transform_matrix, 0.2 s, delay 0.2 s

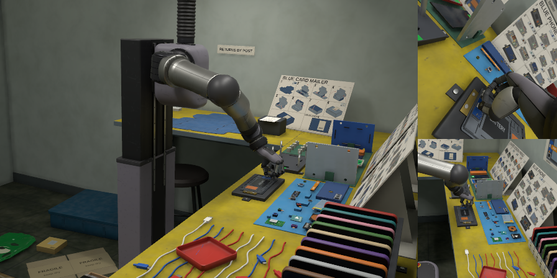R 404 -13 19, 1 1 -100, 100 -5 1, 0, tips 15 33 88, 17 41 89, 5 38 54, -8 36 48. Base. Camera 831 -1435 515, -42 88 -24, 90 44 4
matrix: 0.053 0.999 0.014 0.404 0.999 -0.053 0.010 -0.013 0.011 0.013 -1.000 0.019; gripper: 0.000; thumb: 0.015 0.033 0.088; index: 0.017 0.041 0.089; middle: 0.005 0.038 0.054; ring: -0.008 0.036 0.048
base: 0.000 0.000 0.000

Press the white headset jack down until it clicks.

matrix: 0.051 0.999 -0.001 0.410 0.999 -0.051 0.000 -0.009 0.000 -0.001 -1.000 0.030; gripper: 0.011; thumb: 0.015 0.024 0.091; index: 0.014 0.058 0.092; middle: 0.005 0.036 0.062; ring: -0.008 0.034 0.056
